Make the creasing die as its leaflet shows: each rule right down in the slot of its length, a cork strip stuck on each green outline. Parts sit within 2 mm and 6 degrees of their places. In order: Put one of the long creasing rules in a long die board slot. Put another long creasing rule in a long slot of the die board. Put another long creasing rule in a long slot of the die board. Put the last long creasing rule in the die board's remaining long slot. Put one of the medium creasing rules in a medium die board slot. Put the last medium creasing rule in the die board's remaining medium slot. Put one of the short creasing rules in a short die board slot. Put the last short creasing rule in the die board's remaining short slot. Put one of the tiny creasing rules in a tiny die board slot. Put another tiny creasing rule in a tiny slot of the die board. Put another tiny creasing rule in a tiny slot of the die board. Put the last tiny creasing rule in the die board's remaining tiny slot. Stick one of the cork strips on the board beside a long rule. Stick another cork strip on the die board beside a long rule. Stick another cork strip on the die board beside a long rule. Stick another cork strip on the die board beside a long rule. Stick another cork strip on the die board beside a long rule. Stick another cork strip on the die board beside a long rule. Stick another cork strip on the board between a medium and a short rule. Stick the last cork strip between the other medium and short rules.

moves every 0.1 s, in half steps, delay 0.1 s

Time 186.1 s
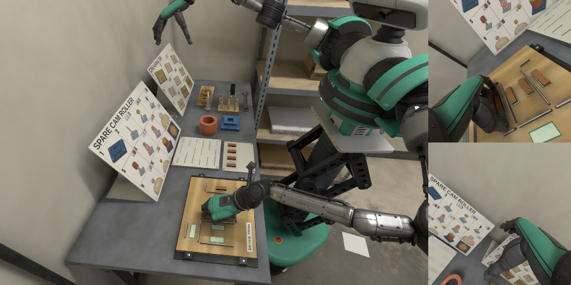C543 R463556447503600499400503501096t515488623i521606624m504606625r487607622l472604602e556538484 L506657330498600500600502492022t516479606i517428608m506455563r490457556l478459551e597576284

L500506500
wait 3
Lt500496499i501506498
Lt500498500i500502500
L502500501t500501500i500499500
Lt500502500
Lt500503500i500498500
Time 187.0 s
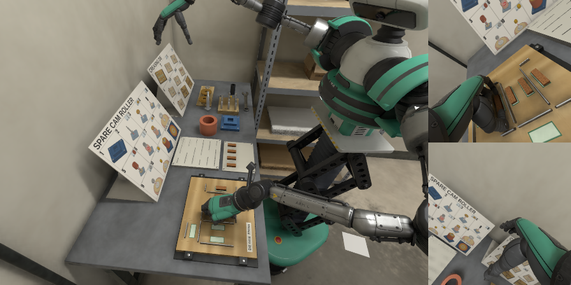C543 R463556447503600499400503501096t515488623i521606624m504606625r487607622l472604602e556539484 L506658330498600500600502493023t516479606i517427608m506455563r490457556l478459551e596576284

Lt500503500i500498500
L500500500t499504501i499494500m500500502r500501501l500501501
Li499495500m500501506r500501502l500501504
Lt500502500r500502506l500501503
